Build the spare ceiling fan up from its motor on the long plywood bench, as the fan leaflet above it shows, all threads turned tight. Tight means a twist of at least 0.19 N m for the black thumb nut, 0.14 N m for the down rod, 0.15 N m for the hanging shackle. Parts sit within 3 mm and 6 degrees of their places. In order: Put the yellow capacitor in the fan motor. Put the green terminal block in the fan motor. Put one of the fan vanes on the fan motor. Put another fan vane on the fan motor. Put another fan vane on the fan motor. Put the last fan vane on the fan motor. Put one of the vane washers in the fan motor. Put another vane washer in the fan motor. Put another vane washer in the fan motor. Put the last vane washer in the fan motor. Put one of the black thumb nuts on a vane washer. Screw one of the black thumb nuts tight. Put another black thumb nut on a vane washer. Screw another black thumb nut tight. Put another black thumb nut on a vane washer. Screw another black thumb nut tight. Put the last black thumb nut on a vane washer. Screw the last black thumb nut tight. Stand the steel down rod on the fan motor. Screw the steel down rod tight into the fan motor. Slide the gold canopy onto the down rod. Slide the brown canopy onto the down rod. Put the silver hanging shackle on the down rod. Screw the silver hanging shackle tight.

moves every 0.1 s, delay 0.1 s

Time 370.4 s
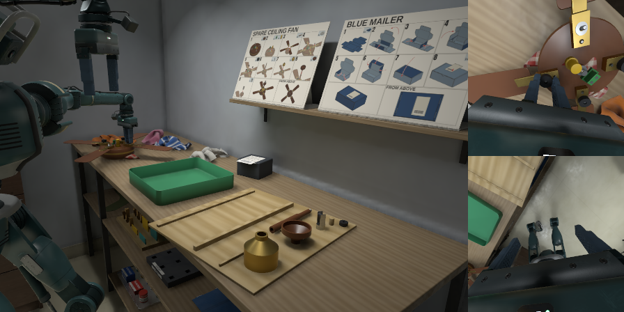C515 R426517443500600501493501400110e372474392 L363599672500600500438500578024e326537608

L500500500501561500500
L501500500501561500500
L501500500501562500500
L500500500500562500500
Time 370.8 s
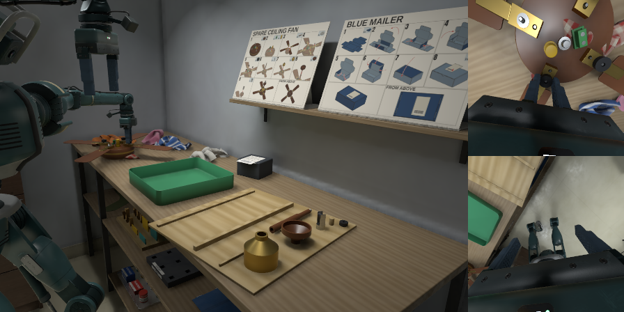C515 R426517443500600501493501400110e372474392 L363599672500600500522500598024e326537608

L500500500500561500500
L500500500501561500500e500504499
L500500500501562500500
L500500500500562499500
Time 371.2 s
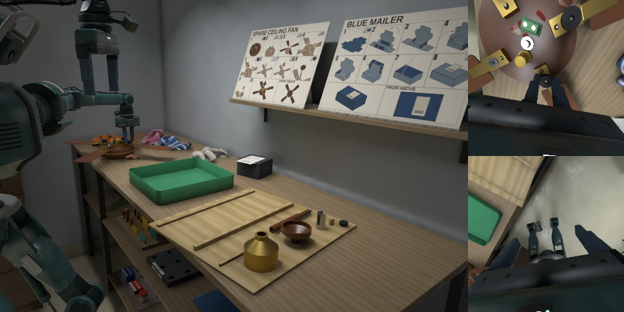C515 R426517443500600501493501400110e372474392 L363599672500600500590500543024e326538608

L500500500500561499500
L500500500500548499500
L500500500500524500500
hold
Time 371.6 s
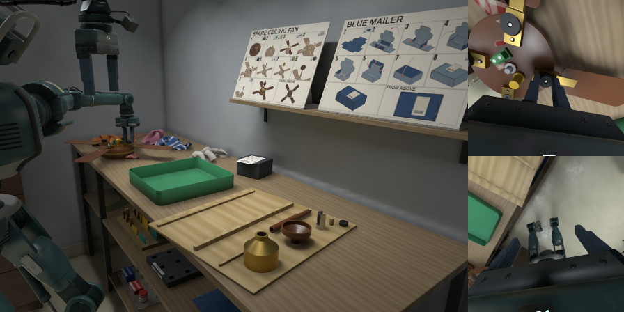C515 R426517443500600501493501400110e372474392 L363599672500600500598500479024e326538608

hold
L500500500500500500510
L500500500500500500508
hold
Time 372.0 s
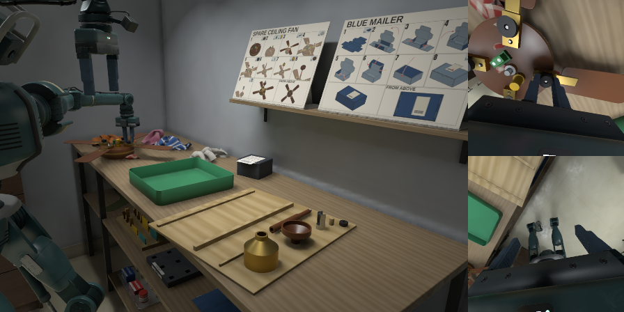C515 R426517443500600501493501400110e372474392 L363599672500600500598500479033e326538608

hold
L500500500500496500500
L500500500500475500500
L500500500500453500500
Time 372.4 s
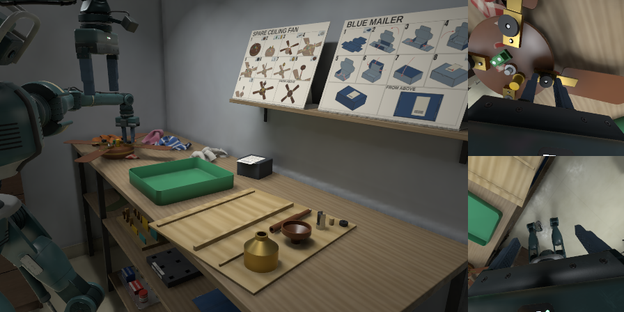C515 R426517443500600501493501400110e372474392 L363599672500600500600500493032e326538608

L500500500500441500500
L500500500500439500500
L500500500500439500500
L500500500499439500500e500501500
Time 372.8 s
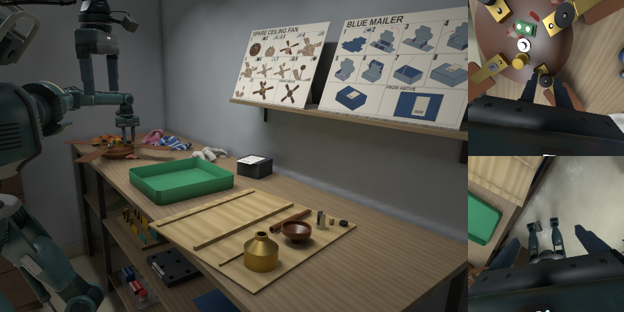C515 R426517443500600501493501400110e372474392 L363599672500600500577500564032e326537608

L500500500499438500500
L500500500500438500500
L500500500500439500500
L500500500499439500500
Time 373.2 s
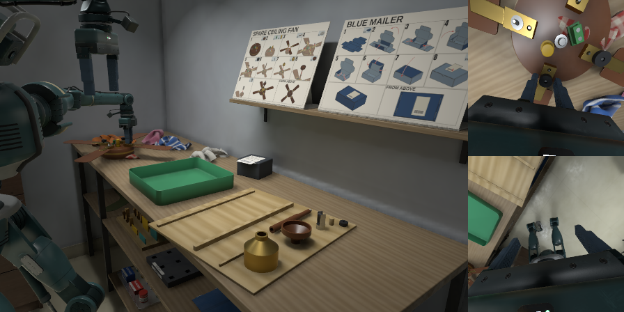C515 R426517443500600501493501400110e372474392 L363599672500600500497500600032e326537608

L500500500499439500500
Re500499500 L500500500500439500500e499502500
L500500500500439500500
L500500500499439500500
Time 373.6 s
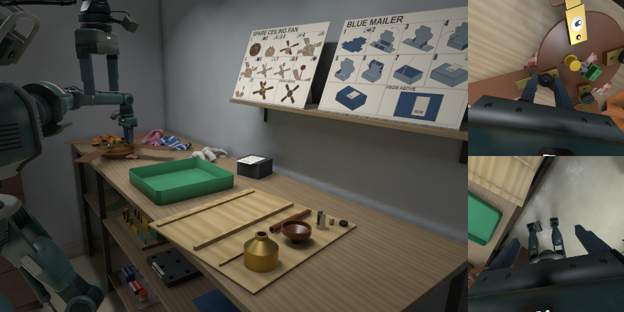C515 R426517443500600501493501400110e372474392 L363599672500600500414500551032e326537608

L500500500499438500500
L500500499500438500500
L500500499500439500500
L500500500499439500500
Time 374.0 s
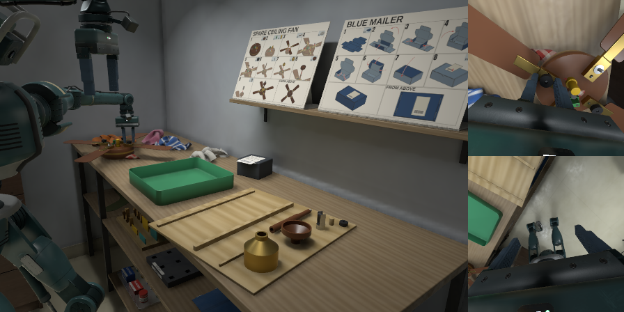C515 R426517443500600501493501400110e372474392 L363599672500600500403500475032e326537608

L500500501499439500500
L500500500500439500500
L500500500500439500500e498502500
L500500500500438500500
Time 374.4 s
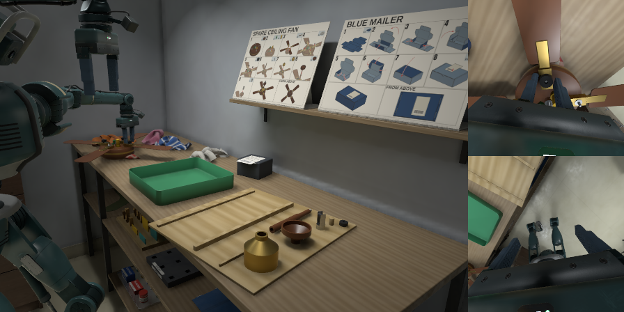C515 R426517443500600501493501400110e372474392 L363599672500600500469500405032e326536608

L500500500499438500500
L500500500499443500468
L500500500500464500500
hold
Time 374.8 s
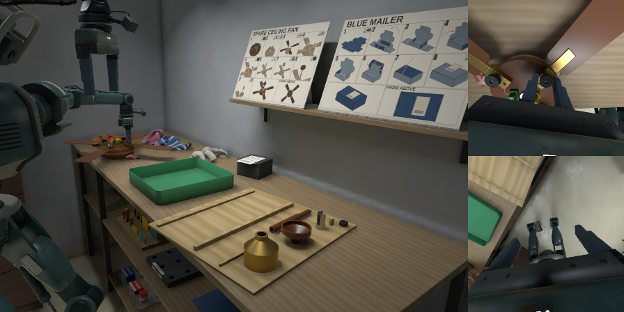C515 R426517443500600501493501400110e372474392 L363599672500600499540499409026e326536608

L500500500500498500500
L500500500500504500500
L500500500500524500500
L500500500501545500500
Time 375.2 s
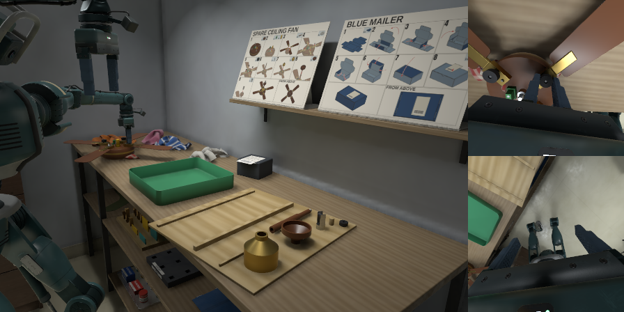C515 R426517443500600501493501400110e372474392 L363599672500600500539500408025e326536608

L500500500501556500500
L500500500501558500500
L500500500501558500500
L500500500501558500500
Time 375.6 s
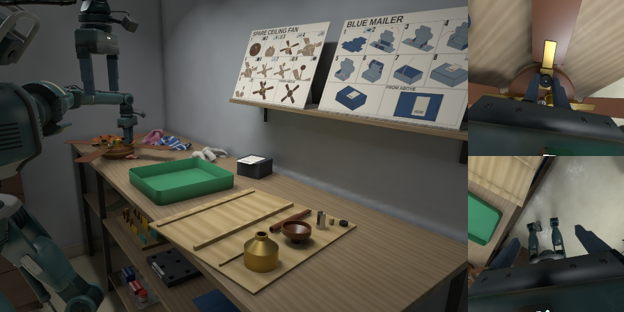C515 R426517443500600501493501400110e372474392 L363599672500600500452500412025e326536608

L500500500501558500500
L500500500500558499500
L500500500500558499500
L500500500501559499500
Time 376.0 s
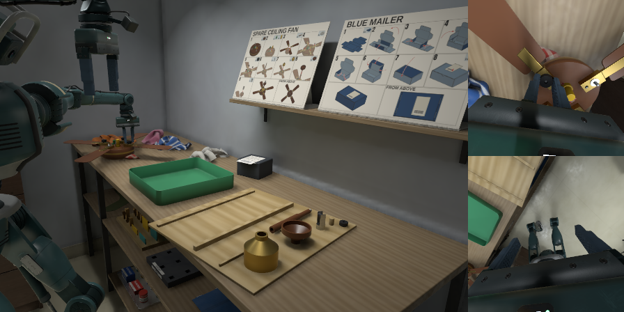C515 R426517443500600501493501400110e372474392 L363599672500600500402500479025e326536608

Re500499500 L500500500501559499500e498504500
L500500500500558500500
L500500500500558500500
L500500500500558500500
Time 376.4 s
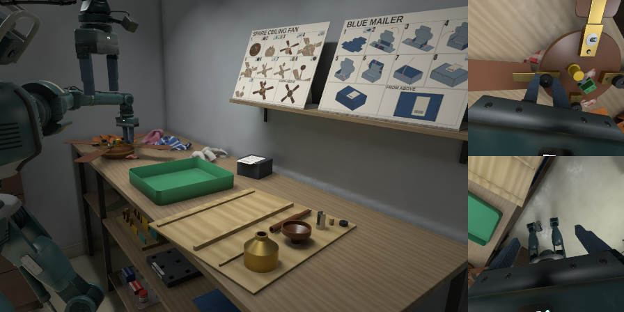C515 R426517443500600501493501400110e372474392 L363600672500600500414500551025e326537608

L500500500500558500500
L500500500501558500500
L500500500501558500500
L500500500500559500500
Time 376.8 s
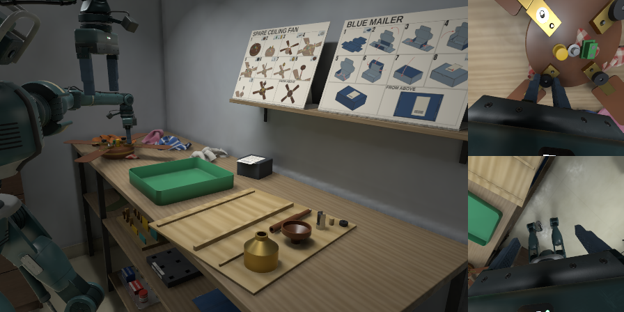C515 R426517443500600501493501400110e372474392 L363600672500600500492500600025e326537608

L500500500500559500500
L500500500501558500500
L500500500501558499500
L500500500500555499500e500504499
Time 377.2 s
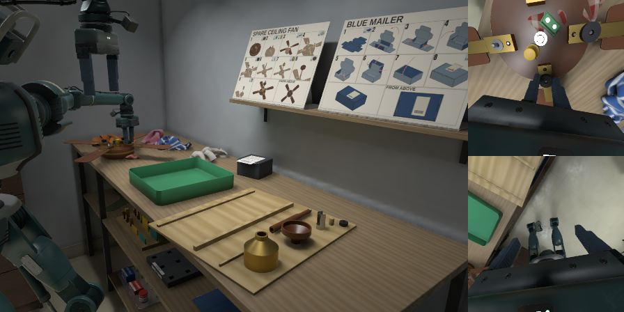C515 R426517443500600501493501400110e372474392 L363600672500600500570500572025e326537608

L500500500500535500500
L500500500501514500500
hold
hold
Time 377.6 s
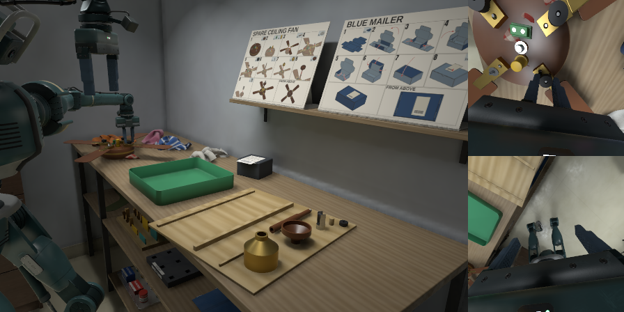C515 R426517443500600501493501400110e372474392 L363600672500600500588500547025e326538608

L500500500500514500500
L500500500500526500500
L500500500500532500500
L500500500500532500500
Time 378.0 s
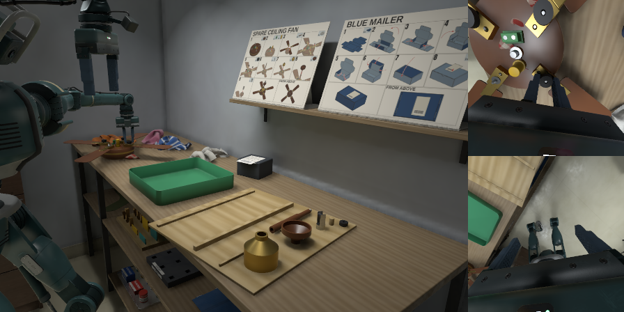C515 R426517443500600501493501400110e372474392 L363600672500600500598500519025e326538608

L500500500500532500500
L500500500500530500500
L500500500500520500500
hold
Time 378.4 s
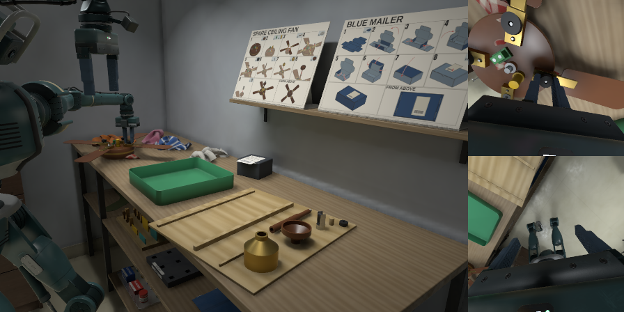C515 R426517443500600501493501400110e372474392 L363600672500600500598500483023e326538608

hold
hold
L500500500500502500510
L500500500500502500509
hold
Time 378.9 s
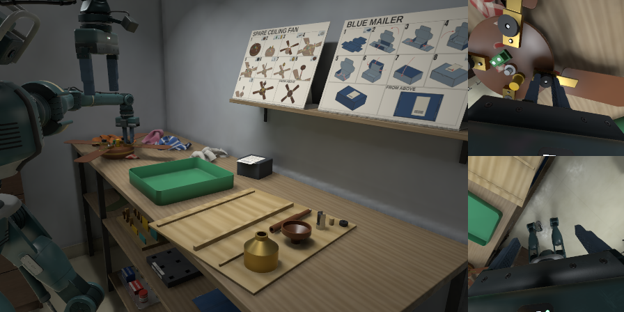C515 R426517443500600501493501400110e372474392 L363600672500600500598500479029e326538608

hold
hold
hold
L500487500
L499477499
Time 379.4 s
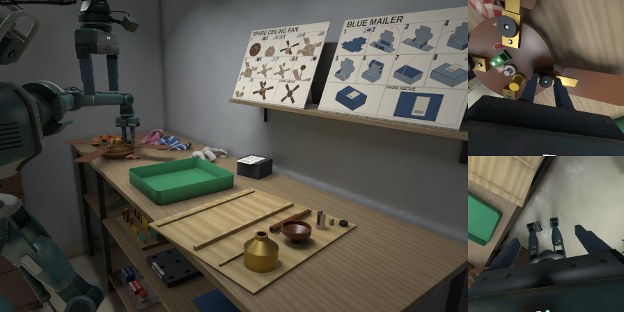C515 R426517443500600501493501400110e372474392 L363599672500600500598500479032e326538608

L493478495
L485485490
L474492482
L466497477
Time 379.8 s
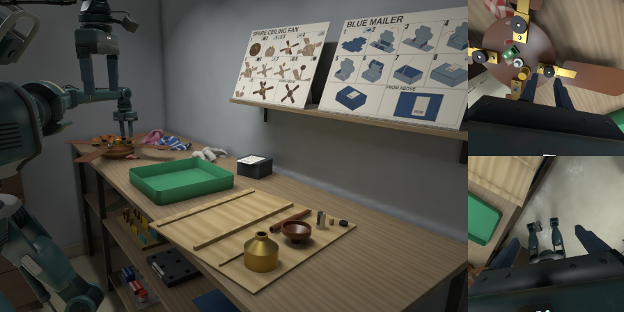C515 R426517443500600501493501400110e372474392 L360591670500600500598500479032e321536606

L468499478
L476500483
L488500491500500500500
L496500497
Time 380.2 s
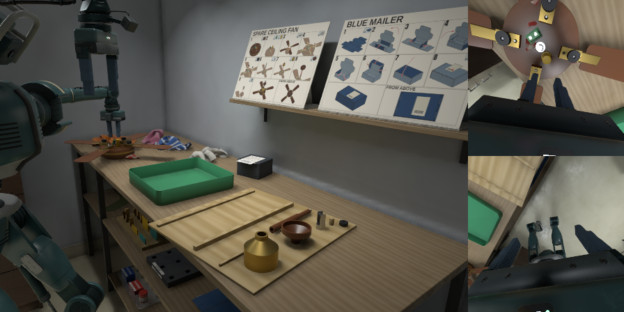C515 R426517443500600501493501400110e372474392 L348590661500600500598500479032e305535600

hold
hold
B503498496
B513494485
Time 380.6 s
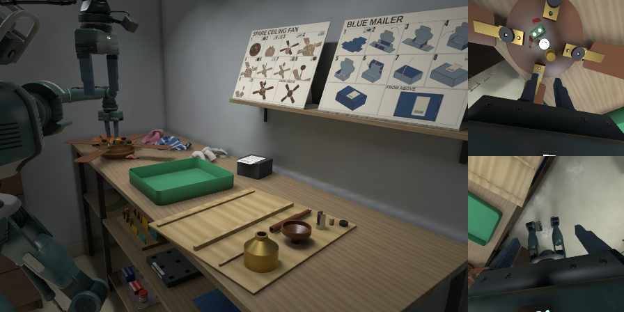C515 R426516442500600501493501400110e372474392 L348591660500600500598500478032e305535599

L501500499 B526487470
B538479456
B546474445
B551471438
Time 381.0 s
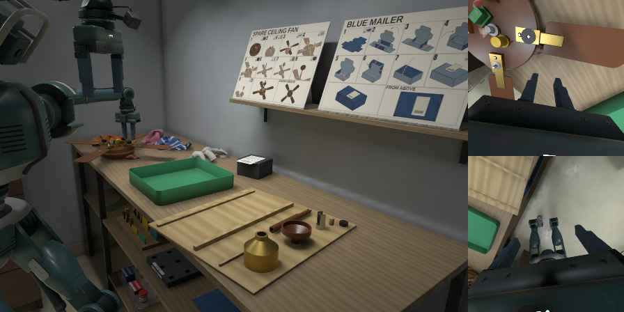C515 R435517422500600501481501402110e375474378 L383591647500600500594500467032e333535592

B552470437
B549472441
B542477449
B532483461
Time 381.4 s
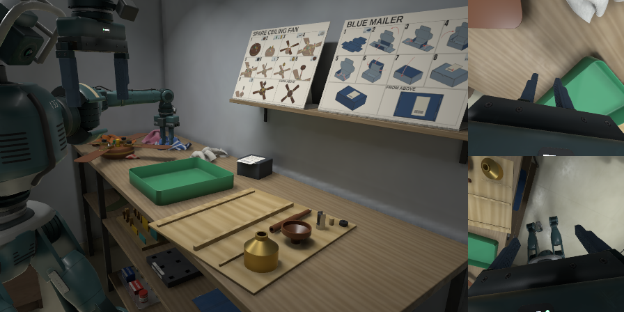C515 R444517389500600501464501407110e377474357 L432590620499600500587501451032e373535575

B520489476
B509496489
B510499489
B522498476
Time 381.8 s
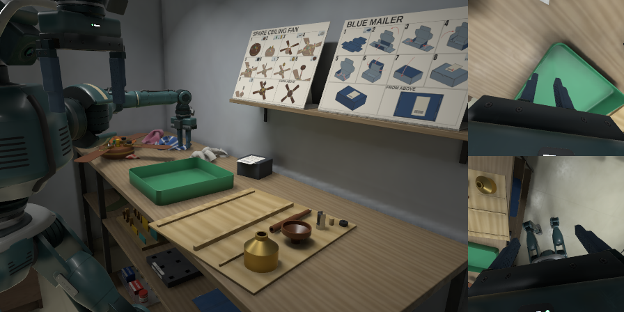C515 R445516380501600501459501409110e377474351 L445590611500600500584500446032e384535569

B538494458
B551491445
B558490438
B560490436
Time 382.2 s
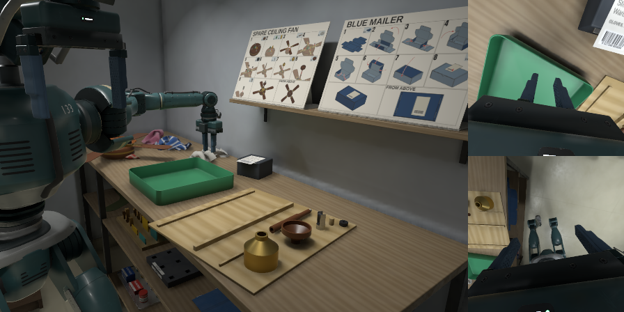C515 R450517361501600501448501414110e378474343 L479591590500600500577500436032e408535559

B557490438
B550491445
B539493456
B525496471
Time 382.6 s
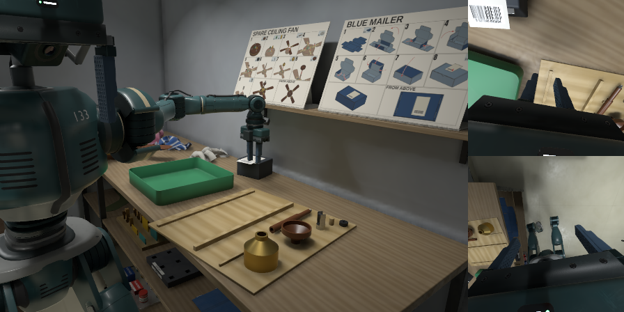C515 R453517331501600501433501426110e379474325 L525590551499600501564501423032e453535529

B511499488
hold
hold
hold
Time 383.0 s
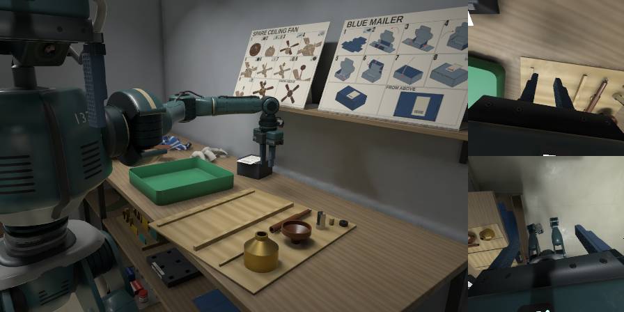C515 R453517328501600501432501427110e379474323 L529591546500600500562501422032e458535526

hold
hold
hold
L489500487500492500500
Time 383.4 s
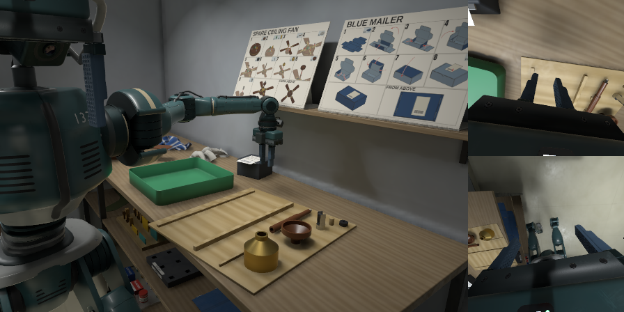C515 R453517328501600500432501427110e379474323 L529591547500600500562500422032e457535526

L480500473500483500508
L485499460500476500500
L498500450500473500500
L515501445500470500500
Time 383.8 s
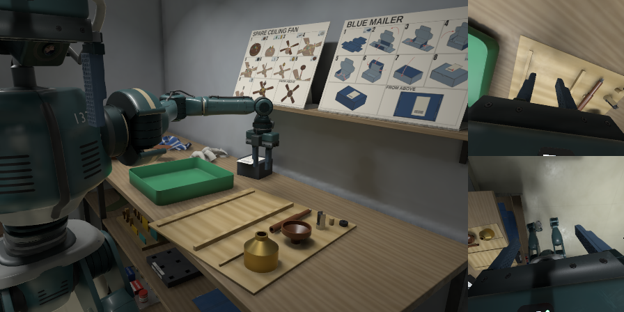C515 R453517328501600500432501427110e379474323 L524590534500600500580500440040e450535527

L527500445499469500500
L535500446499468500500e541503494
L538500448499468500500
L540500450499468500500
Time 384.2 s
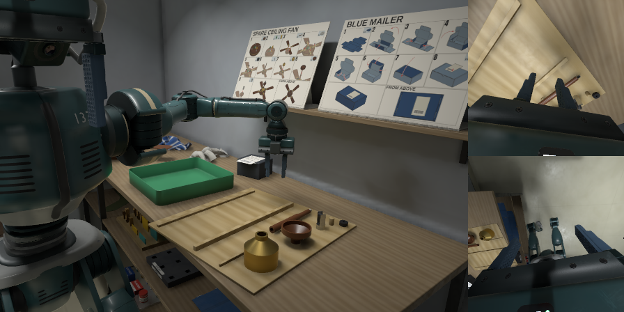C515 R453517328501600500432501427110e379474323 L538591508500600500599500488040e465535525

L540500451499468500500
L540501451499468500500
L540503452499469500500
L541507458500471500500
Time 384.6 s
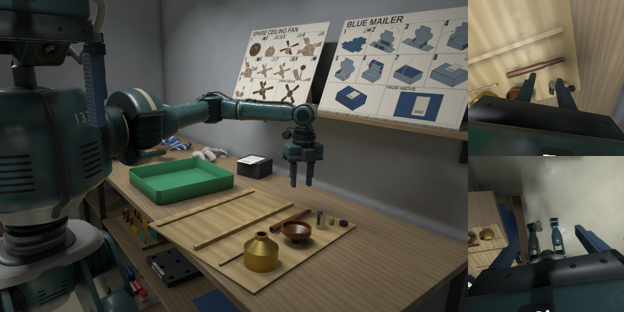C515 R453517328501600500432501427110e379474323 L555591488499600500594501533040e486535516

L541512466500473500500
L539517476500477499500
L536523486500480499500
L533528497500482500500
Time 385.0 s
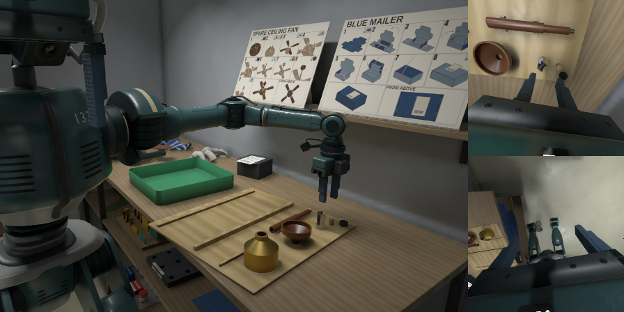C515 R453517328501600500432501427110e379474323 L572598476499600500577500564040e502537502

L531531505500484500500
L525530510500487499500
L517526511500490499500
L509515509500494499500
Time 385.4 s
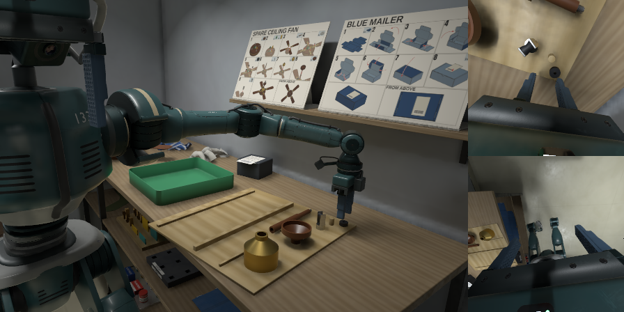C515 R453517328501600500432501427110e379474323 L582610479499600500563501578040e510541492

hold
hold
hold
hold
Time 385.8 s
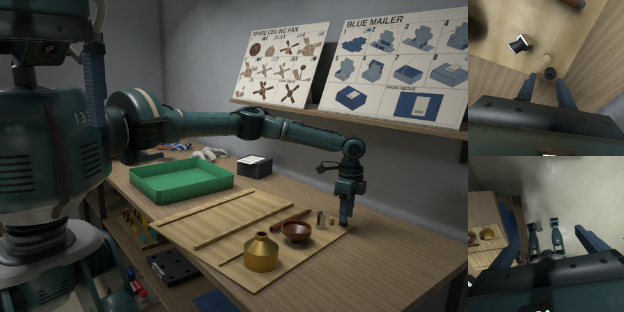C515 R453517328501600501432501427110e379474323 L583611480500600500561500579040e510542491

hold
L499500501
hold
hold
hold
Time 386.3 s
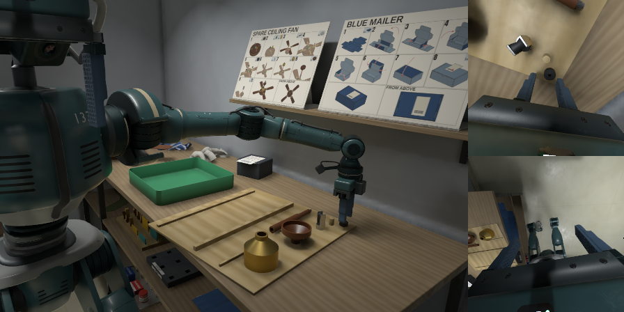C515 R453517328501600500432501427110e379474323 L583611480500600500561500579040e510542492

L500508505
L500515508
L500516506
L500511502
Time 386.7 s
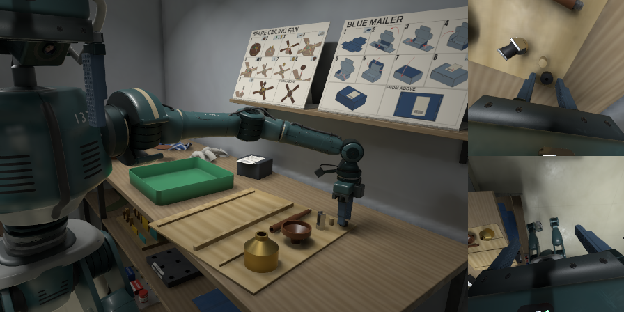C515 R453517328501600500432501427110e379474323 L583616483500600500561500579040e511543491

L500506501
hold
hold
L500500500500500500460
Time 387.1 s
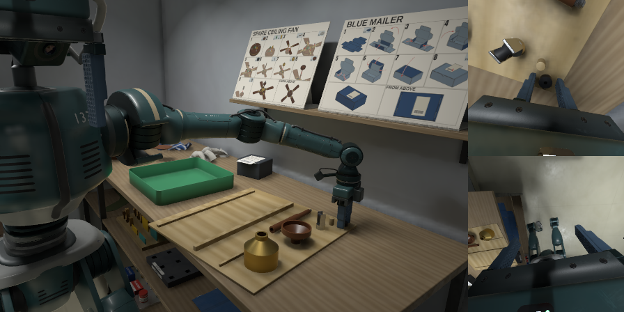C515 R453517328501600500432501427110e379474323 L583618483500600500561500579040e511544490

hold
hold
hold
hold
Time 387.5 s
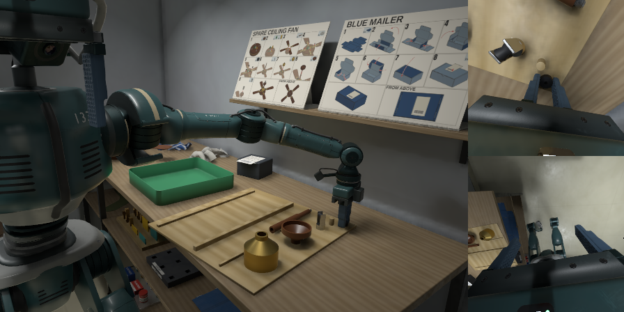C515 R453517328501600500432501427110e379474323 L583618483500600500561500579024e511544490

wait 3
L500483500
L498466499
L494453496
L488451492
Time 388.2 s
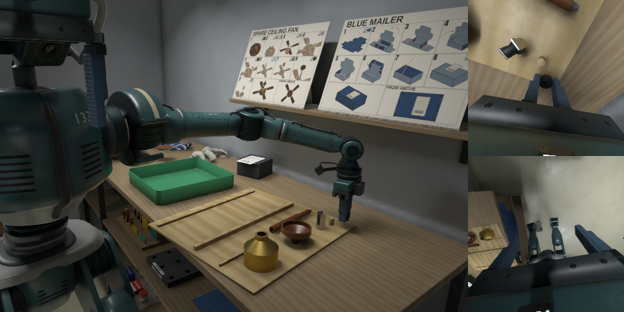C515 R453517328501600500432501427110e379474323 L583611483500600500561500579024e510541493

L478455485
L469463478
L468476478
L473489481
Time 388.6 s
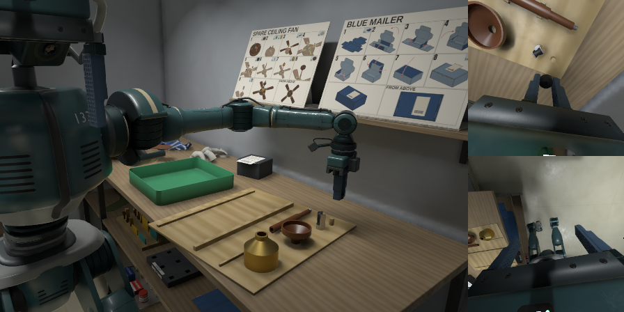C515 R453517328501600501432501427110e379474323 L572591475501600500561500579024e501537503

L484498489500500501500
L494501496
hold
hold
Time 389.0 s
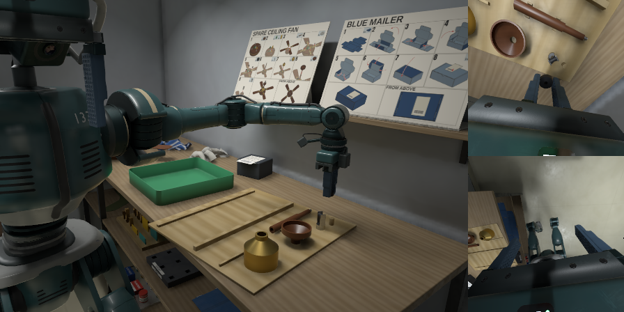C515 R453517328501600501432501427110e379474323 L567589471500600500561500579024e500536505

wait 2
B497500505
B489500518
B478500536
L499499502 B469500551
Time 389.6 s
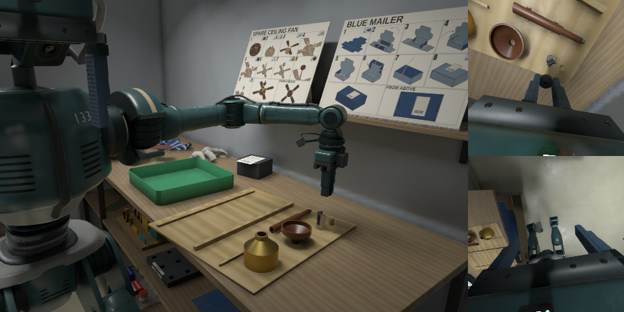C515 R454517331500600501434501425110e381474325 L563590479500600500559500581024e492536513

B463500561
B462499563
B465499559
B472499547
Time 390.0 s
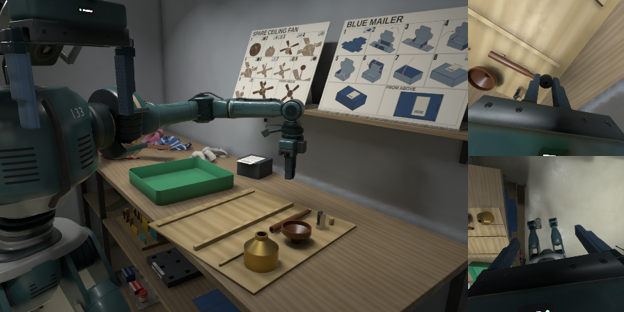C515 R456517351500600501446501416110e385474332 L541589513500600500545500589024e469536533

B482500531
B492500514
B493502513
B485505527
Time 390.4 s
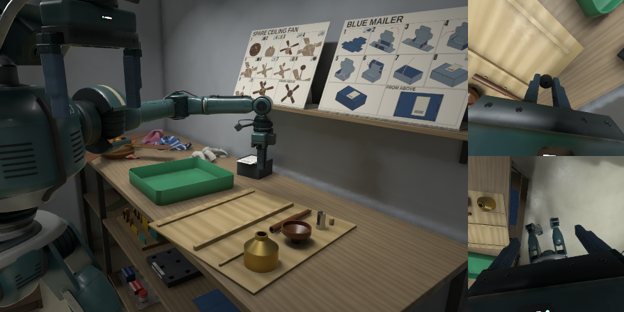C515 R456517363501600500456501410110e387474338 L524589533500600500536500593024e449536547

B474508546
B465510558
B462510563
B463509561
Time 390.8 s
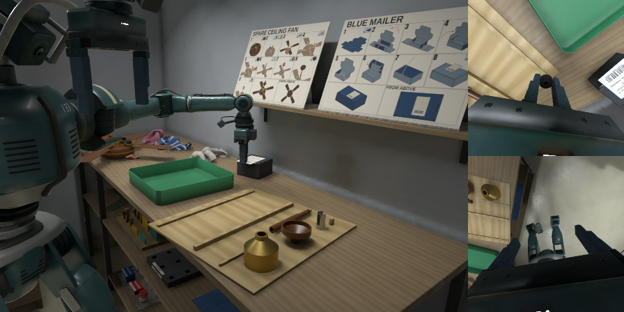C515 R456517383500600501468501405110e391474349 L499589561500600500523500597024e420536565

B469508552
B478506537
B490503518
B495503512
